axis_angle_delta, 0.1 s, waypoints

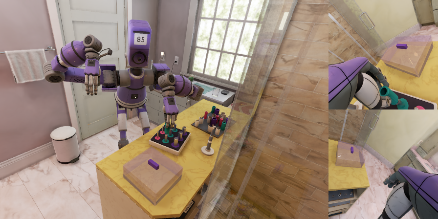R 419 -251 289, 0 0 -100, 99 -14 0, 96, tips 15 -12 123, 21 106 124, 4 106 125, -13 107 122. L 597 81 150, 0 0 -100, -100 -3 0, 18, tips 15 -30 124, 24 -63 126, 6 -63 125, -10 -42 56. Base. Camera 1283 -199 621, -83 31 -47, 30 95 8

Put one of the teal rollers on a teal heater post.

right position: 0.0 0.1 0.0; rotation: 0.79 0.44 0.43 0.2
left position: 0.0 0.0 -1.0; rotation: -0.47 0.13 0.87 0.5; gripper: 0.4; thumb: 0.1 -1.1 -0.3; index: -0.1 0.6 -0.2; middle: 0.0 0.3 -0.1; ring: 0.0 0.0 0.0
base: 0.0 0.0 0.0
